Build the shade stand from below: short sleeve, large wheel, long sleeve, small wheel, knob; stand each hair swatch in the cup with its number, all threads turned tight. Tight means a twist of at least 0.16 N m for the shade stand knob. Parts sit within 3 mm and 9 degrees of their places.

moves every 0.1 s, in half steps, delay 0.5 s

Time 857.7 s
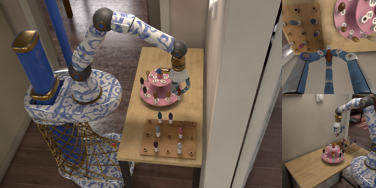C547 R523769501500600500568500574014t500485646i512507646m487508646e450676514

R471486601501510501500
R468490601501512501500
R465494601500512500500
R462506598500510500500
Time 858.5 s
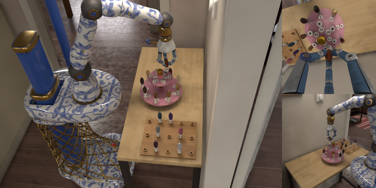C547 R511761543500600500579500562014t500485646i512507646m487508646e438669527

R491580510501508499500
R496560502
R500538500500502500500
R500518497
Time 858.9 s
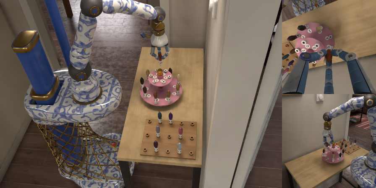C547 R504768561500600499583501556014t500485646i512507646m487507646e437669532

hold
hold
hold
hold
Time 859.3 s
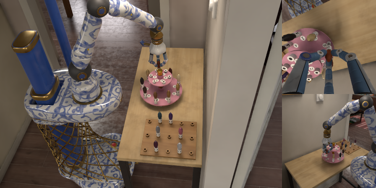C547 R502783563500600499585500552014t500485646i512507646m487507646e442672535

R501504499
R501512499t500508496m510495495
R501518499
R501518501
R503518500
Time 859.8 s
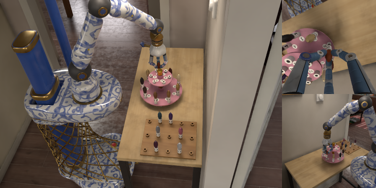C547 R502784563500600500585500552014t500485646i512507646m487507646e443673536

R503516500t500506497i493496496m507495496
R501512499t500502499i497498499m503498499
R500506500t500499500i501500500m499500500
Rt500499500i501501500m499501500
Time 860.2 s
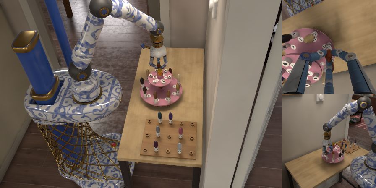C547 R502787563500600500585500552014t500485646i512507646m487508646e445673536

R500500500t500498500i501501500m499501500
Rt500498500i502501500m498501500
Rt500496500i503502500m497502500
Rt500497500i504502500
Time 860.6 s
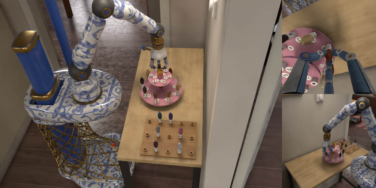C547 R503790563500600500585500552015t500485646i513508647m486508646e447675537

hold
Rt500499500
Rm499500500
hold
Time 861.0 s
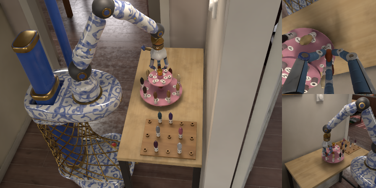C547 R503790563500600500585500552020t500482646i515509647m484509646e447675537

hold
hold
hold
hold
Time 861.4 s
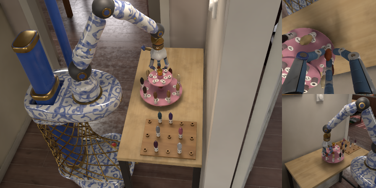C547 R503790563500600500585500552026t500479646i518511647m482510647e447675537

hold
hold
hold
hold
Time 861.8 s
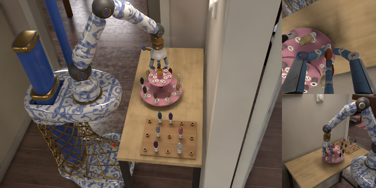C547 R503790563500600500585500552026t500479646i518511647m482510647e447675537

hold
hold
R500488500
R499472499
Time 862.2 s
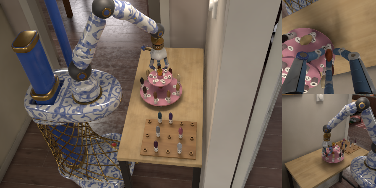C547 R503790563500600500585500552026t500479646i518511647m482510647e447675537

R501446493500502500500
R503426484500504500500
R507418466500504500500
R510420444500504500500
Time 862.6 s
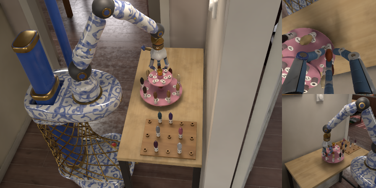C547 R503790563500600500585500552026t500479646i518511647m482510647e447675537

R515432424500504500500
R515448411499506501500
R518464403499506501500
R519474399
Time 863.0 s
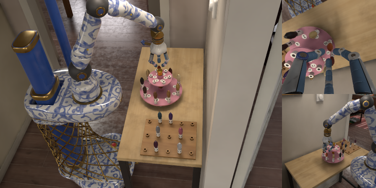C547 R503778560500600500586500550026t500479646i518511647m482510647e442672534

R519484396500504500500
R519490396500506500500
R522494396497506500500
R520498394497506500500
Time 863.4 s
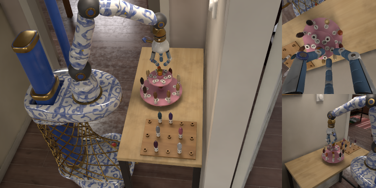C547 R506765544500600500588500547026t500479646i518511647m482510647e434668528

R520502394
R520504394499504499500
R520508394499506499500
R519512396500506500500
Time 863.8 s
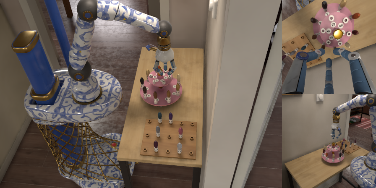C547 R510762522500600501590500544026t500479646i518511647m482510647e435668523

R520514397500506500500e541524472
R520518397
R520526400499504499500
R521536403499506499500
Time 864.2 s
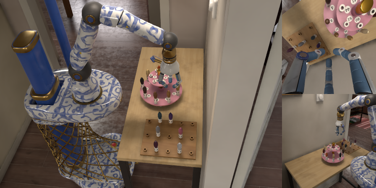C547 R514762500500600500591500541026t500479646i518511647m482510647e440670518

R519556420499506499500
R515572438499504499500
R511582464499504499500
R505580486499504499500
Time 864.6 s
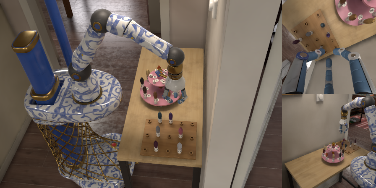C547 R519765478499600501592500538026t500479646i518511647m482510647e448675511

R501562499
R499538501
R499518501
hold
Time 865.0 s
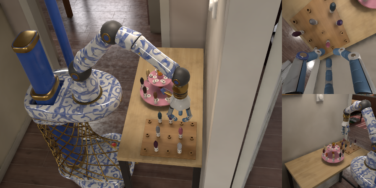C547 R522778463499600501594500535026t500479646i518511647m481510647e458683502

hold
hold
R500488500t500495500i504502500m496502500
R502476504500502500500
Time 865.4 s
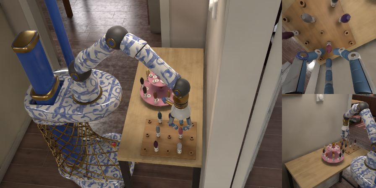C547 R523789462500600500594500533026t500479646i518511647m481510647e462688500

R500466524500504500500m497502500
R500464548500508500500t500499500
R499466575500510500500
R500472592500512500500
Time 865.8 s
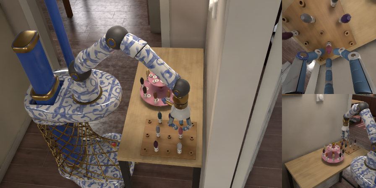C547 R523790462500600500594500533027t500479646i518511647m481510647e462688500

R498478601501514501500
R498482603501514501500
R498488606501512501500
R498490606500512500500
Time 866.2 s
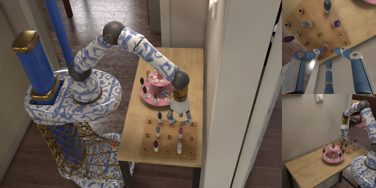C547 R523783469500600500596500529035t500474646i522513647m478512647e460685503

R497490605500514500500
R497490605501514501500
R497492605501512501500
R497492605501512501500
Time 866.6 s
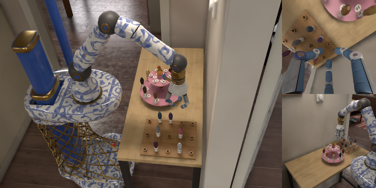C547 R522779490500600500598500520035t500474646i522513647m478513647e455679513

R497490605501514501500
R497488605503514500500
R495484604501512499500
R494482602500512500500
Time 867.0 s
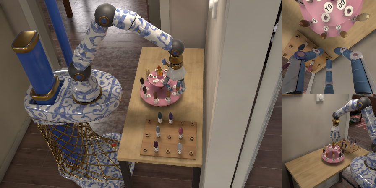C547 R522777512500600499599500510035t500474646i522513647m478513647e451676522

R493478597500512500500
R493480585501512501500
R492492563503508500500
R493510540501506501500
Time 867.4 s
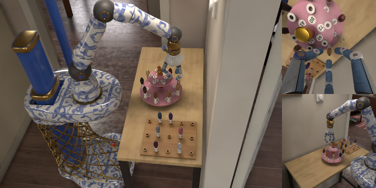C547 R521775534500600500600500500035t500474646i522513647m478513647e449675530

R497536521500506500500
R499554507500508500500
R499550501
R499534499
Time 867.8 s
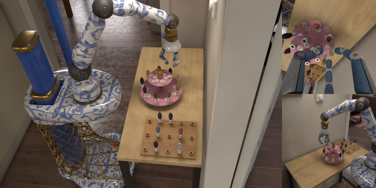C547 R519770553500600500600500492035t500474646i522513647m478513647e447675537

R500516500501500499500
hold
hold
hold
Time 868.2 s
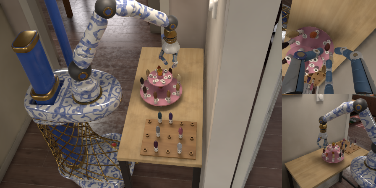C547 R519779557499600499599500487035t500474646i522513647m478513647e449677540

R500512500
R500522500
R500530500
R500532500t500502500i497498500m502499500e512512514
R500528500t500504500i495497500m504498500
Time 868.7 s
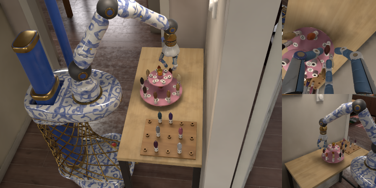C547 R519782557500600500599500487035t500474646i522513647m478513647e451678540

R500518500t500504500m504498500
R499508499t500504500i495497500m504498500
Rt500504500i495497500m504498500
R500500500t500504500i495497500m504497500
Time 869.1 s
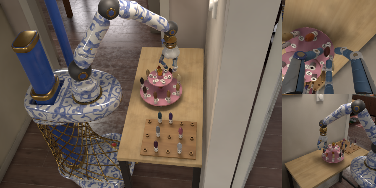C547 R519786558500600500599500487035t500474646i522513647m478513647e453679541

Rt500504501i495497500m504497500
Ri495497500m502499500
Rt500499500i495497500m500500499
Ri495497499m500500499
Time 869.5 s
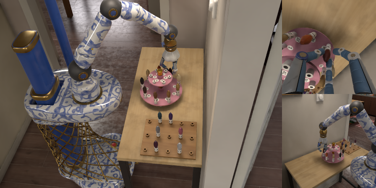C547 R519790557500600500599500487026t500479646i517510647m482511647e454681543

Ri494497499
Rt500506498i496498497m505497498
Rt500509497i493496495m509494496
R500500500
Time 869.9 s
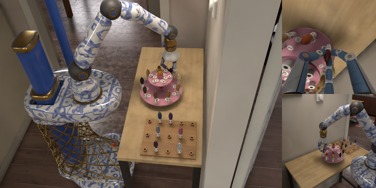C547 R519790557500600500599500487016t500482647i511507647m485509647e454681543

R502500504i493496496
R505500510t500505498i495497497m506496497
Rt500502499i498499499m502499499
Rt500499500i501500500m499500500
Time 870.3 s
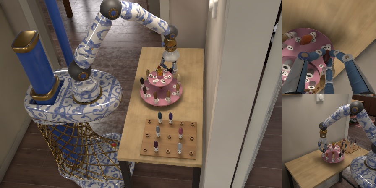C547 R519790558500600500599500487014t500481647i507504647m484509647e454681543

Rt500498500i501501500m499500500
Rt500498500i502501500m498501500
Rt500498500i502501500m498501500
Rt500496500i506503500m496502500
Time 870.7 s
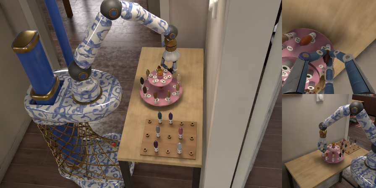C547 R519790558500600500599500487012t500483647i507504646m485509646e454681543

Rt500497500i509505500m497501500
Rt500499500m499500500
Rt500501500
hold
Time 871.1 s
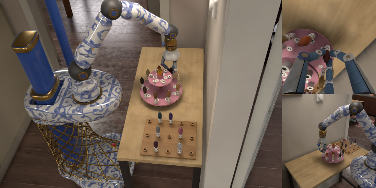C547 R519790559500600500599500487016t500481647i508505646m484510647e455681543

hold
Rm500499500
R500492500
R500480500
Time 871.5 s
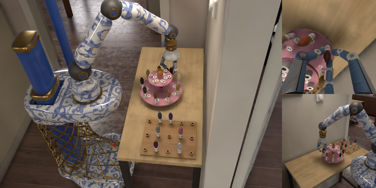C547 R519790559500600500599500487026t500478647i516509646m481512647e455681543

R500460494500498500500
R499440486500494500500
R498432463500490500500
R498438434500490500500
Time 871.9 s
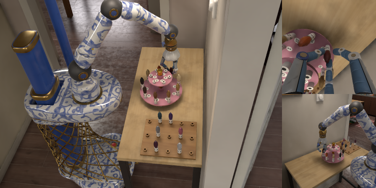C547 R519790559500600500599500487027t500479647i518510646m481511647e455681543

R498452409499488501500
R499468397499488501500
R499482394499488501500
R500488392500488500500
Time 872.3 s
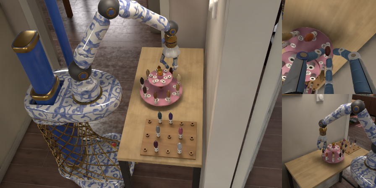C547 R519782558500600500599500489026t500479647i518510646m481511646e451678541

R503494392500488500500
R503496392499488501500
R503498389497488500500
R503498389499488499500
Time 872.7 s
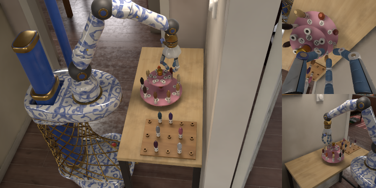C547 R519772541500600500600500497026t500479647i518510646m481511646e446674533

R502500391500488500500
R503500392499488501500
R506500392497488500500
R506502392499488499500
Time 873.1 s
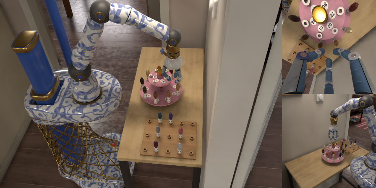C547 R519770518500600501600500506026t500479647i518510646m481511646e447673525

R506504392499488499500
R507506393499488499500
R508520408499488499500
R506540430500490500500
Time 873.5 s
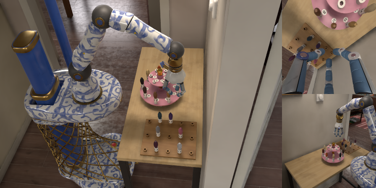C547 R520770495499600501599501515026t500479647i518510646m481511646e450675517

R505560459500492500500
R502574480499492499500
R500568494499492499500
R500550500e518516500
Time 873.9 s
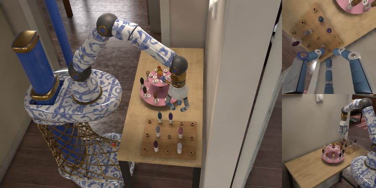C547 R521771472500600500597500524026t500479647i518510646m481511646e455680508

R500528500
R500512500
hold
hold
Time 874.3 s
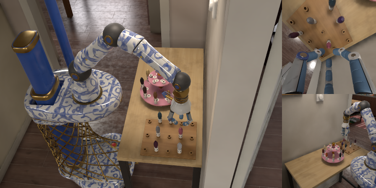C547 R523782462500600501595500531026t500479647i518510646m481511646e460686501

hold
hold
R501510501
R500522503
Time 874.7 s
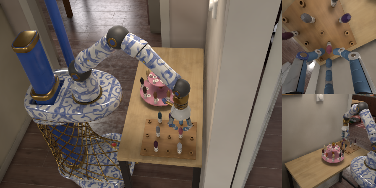C547 R523790462500600500594500533026t500479647i518510646m481511646e463689500

R500530503
R500532500t500503500i498499500m502499500
R500528500t500505500i496498500m504498500
R500518500t500505500m504498500
R500508500t500505500i496498500m504498500
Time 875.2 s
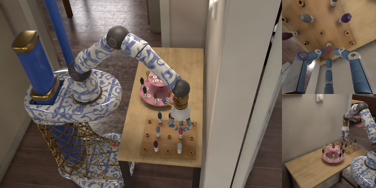C547 R523791462500600500594500533026t500479647i518510646m481511646e463689500

Rt500505500i496498500m504498500
Rt500501500i496498500m502499500
Rt500503498i497498498m504498498
Rt500506496i493496495m508495495
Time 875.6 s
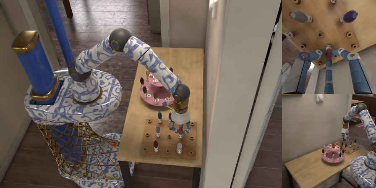C547 R523797462500600500594500533021t500482647i516509646m483509647e465691499

Rt500509495i490494493m512493493
R499498499i490494494m511494494
R499488499i491494495
R499474501
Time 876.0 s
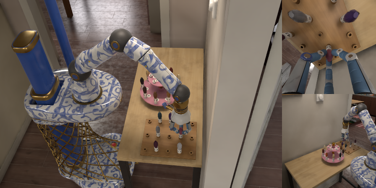C547 R523798462500600500594500533016t500485647i513508647m485509647e466692499

R495450514
R492432530
R484428553
R479432570
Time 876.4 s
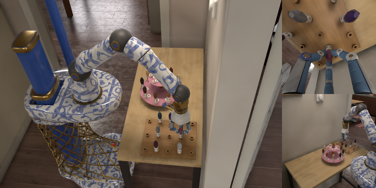C547 R523798462500600500594500533014t500486646i513508645m486508646e466692499

R476438583
R475442588
R475446590
R475450593
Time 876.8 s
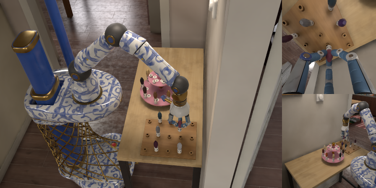C547 R521787466500600500595500533014t500486646i513507645m486508646e462687502

R475454593
R474456595
R474458595
R475458596
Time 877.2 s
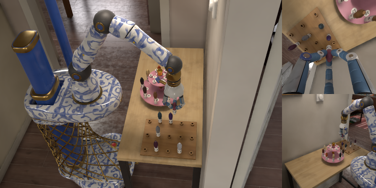C547 R516774483501600500595500533014t500486646i513507645m486508646e451677512

R475460596
R474460595
R475462596
R475464596
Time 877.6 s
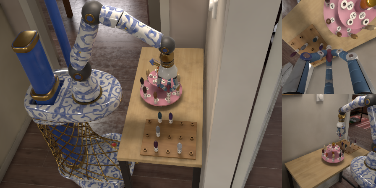C547 R511764503500600500595500533014t500486646i513507645m486508646e439670519

R477466597
R476472595
R480488582
R486510563
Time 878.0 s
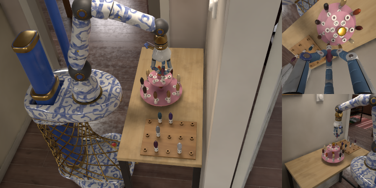C547 R505756523500600500595500532014t500486646i513507645m486508646e430666523

R493538537
R497556516
R499552504
R500536500
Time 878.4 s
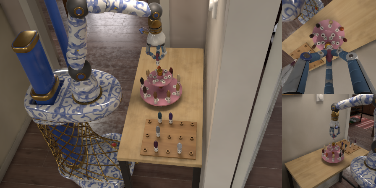C547 R500749543500600499595500533014t500486646i513507645m486508646e424665526

R500518500i491495496m510493494
hold
R500500500
hold
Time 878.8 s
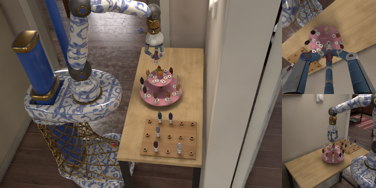C547 R499758550500600500595500532014t500486646i513507645m486508646e426666528

hold
R500504497
R500512497
R500518497
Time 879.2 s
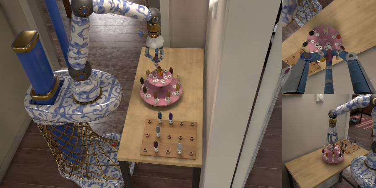C547 R499761550500600500595500533014t500486646i513507646m486508646e428666529

R500520497
R499518499
R496516499t500506498i493496497m508495496
R497510500t500502499i497499499m503498499
R500506500t500499500i501500500m499500500
